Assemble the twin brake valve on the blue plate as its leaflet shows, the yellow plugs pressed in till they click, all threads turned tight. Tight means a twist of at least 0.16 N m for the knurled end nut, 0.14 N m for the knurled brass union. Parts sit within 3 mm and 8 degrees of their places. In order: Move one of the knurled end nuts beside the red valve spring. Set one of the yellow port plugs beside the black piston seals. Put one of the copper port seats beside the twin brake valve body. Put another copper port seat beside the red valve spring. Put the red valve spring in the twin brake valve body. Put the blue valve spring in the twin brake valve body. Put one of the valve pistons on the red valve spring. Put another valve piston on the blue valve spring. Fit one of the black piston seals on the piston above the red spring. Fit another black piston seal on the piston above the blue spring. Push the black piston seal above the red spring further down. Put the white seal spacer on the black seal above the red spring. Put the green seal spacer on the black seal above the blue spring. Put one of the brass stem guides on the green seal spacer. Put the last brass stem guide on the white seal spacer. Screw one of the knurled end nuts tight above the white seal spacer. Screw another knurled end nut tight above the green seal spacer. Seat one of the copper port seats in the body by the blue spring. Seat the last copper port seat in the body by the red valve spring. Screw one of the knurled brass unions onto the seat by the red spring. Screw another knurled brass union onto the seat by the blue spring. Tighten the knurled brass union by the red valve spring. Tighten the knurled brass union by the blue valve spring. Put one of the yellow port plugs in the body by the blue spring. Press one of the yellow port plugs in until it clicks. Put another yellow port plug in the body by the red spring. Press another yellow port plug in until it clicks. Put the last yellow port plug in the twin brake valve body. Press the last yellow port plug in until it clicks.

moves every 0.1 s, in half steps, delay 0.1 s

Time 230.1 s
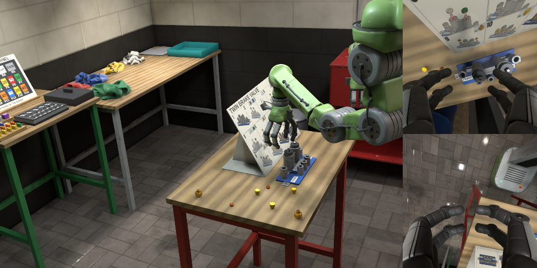C525 R656696705500600500478500402016t519484631i518516631m482516631r482483631e660653631 L560692624500600501574500568072t519549647i518461641m482461641r482542644e597650560

L460516452497488501500t500491493i500511492m500511492r500488489
L459516454499488502500t500492490i500510497m500510497r500489494
L459516454500488500500t500489487i500510499m500510499r500490498
L459516454500488500500t500490491m500511500r500489499
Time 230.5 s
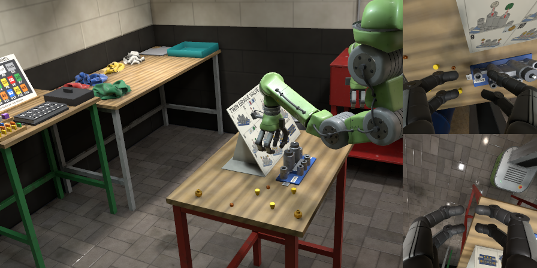C525 R656696705500600500478500402016t519484631i518516631m482516631r482483631e660653631 L551696614500600500567500574046t518536638i518475631m482475631r482527631e596652555

L460516452500488500500t500492495i500505500m500505500r500494500
L460516452499488502500t500494499i500505500m500504500r500495500
L459516454499488502500t500495500r500496500
L459516454500488500500t500495500
